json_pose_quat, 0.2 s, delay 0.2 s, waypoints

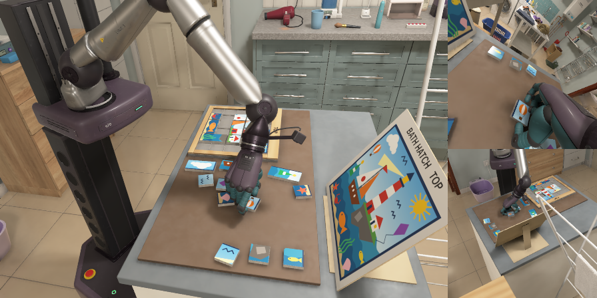R 606 2 10, 0 0 -100, 12 -99 0, 30, tips 16 16 107, 16 77 108, 6 43 74, -10 40 66, -21 39 60. Camera 883 -477 579, -48 66 -58, 83 55 -5
{"arm": {"position": [0.606, 0.002, 0.010], "rotation": [0.001, 0.998, 0.062, 0.000], "gripper": 0.030, "thumb": [0.016, 0.016, 0.107], "index": [0.016, 0.077, 0.108], "middle": [0.006, 0.043, 0.074], "ring": [-0.010, 0.040, 0.066], "little": [-0.021, 0.039, 0.060]}}

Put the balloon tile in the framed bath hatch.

{"arm": {"position": [0.606, 0.002, 0.006], "rotation": [0.001, 0.998, 0.061, 0.002], "gripper": 0.024, "thumb": [0.017, 0.019, 0.107], "index": [0.017, 0.072, 0.108], "middle": [0.006, 0.044, 0.074], "little": [-0.021, 0.040, 0.059]}}
